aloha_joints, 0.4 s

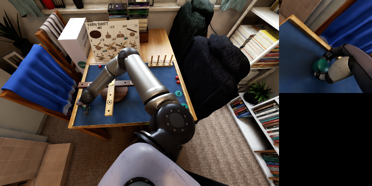R joints 95 30 48 94 45 27 -108, 542 -42 26, 0 0 -100, 89 45 0, 26, tips 13 19 104, 20 58 106, 5 58 105, -8 34 49. Torso joints 748. Base. Head -52 59. Camera 93 -54 665, 32 -40 -86, -78 -62 0
[1.665, 0.523, 0.844, 1.632, 0.792, 0.472, -1.878, 0.32, 0.013, 0.019, 0.104, 0.020, 0.058, 0.106, 0.005, 0.058, 0.105, -0.008, 0.034, 0.049, 0.748, 0.000, 0.000, 0.000, -0.902, 1.033]

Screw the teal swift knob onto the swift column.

[1.865, 0.731, 0.766, 1.825, 0.908, 0.485, -1.998, 0.14, 0.014, 0.032, 0.101, 0.019, 0.051, 0.104, 0.005, 0.051, 0.103, -0.008, 0.035, 0.047, 0.748, 0.000, 0.000, 0.001, -0.902, 1.031]
